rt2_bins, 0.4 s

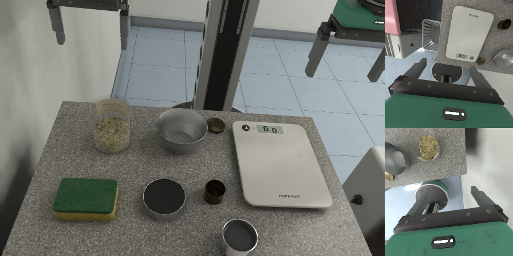R 495 -386 164, 0 0 -100, 0 -100 0, 110. L 598 75 204, 0 0 -100, 0 -100 0, 110. Camera 1073 -247 504, -71 10 -70, 3 99 12

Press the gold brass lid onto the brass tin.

0 131 143 128 127 125 108 111 128 128 128 128 128 128 0
